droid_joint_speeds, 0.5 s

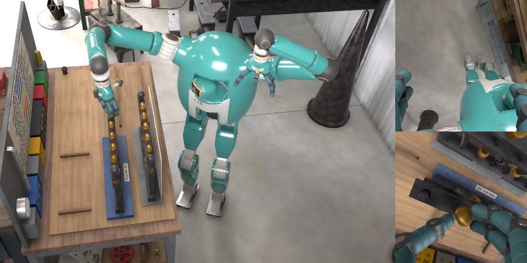R joints 114 85 -85 91 -66 95 154, 470 -344 1136, 4 9 -99, 54 83 10, 21, tips 0 -17 143, 12 22 146, -12 19 145. L joints 132 80 -65 112 -42 113 -15, 276 208 1275, 0 0 -100, 0 -100 0, 126, tips 0 75 145, 12 -74 147, -12 -74 147. Torso joints 474. Base. Camera 1637 293 2446, -66 -15 -73, -28 96 6

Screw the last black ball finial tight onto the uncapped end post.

[0.10, 0.05, 0.06, -0.09, 0.04, 0.20, -0.07, 0.48, 0.000, -0.025, 0.003, 0.000, 0.019, 0.003, 0.000, 0.019, 0.002, 0.00, 0.00, 0.00, 0.00, 0.00, 0.00, 0.00, 0.00, 0.000, 0.000, 0.000, 0.000, 0.000, 0.000, 0.000, 0.000, 0.000, 0.000, 0.000, 0.000, 0.000]
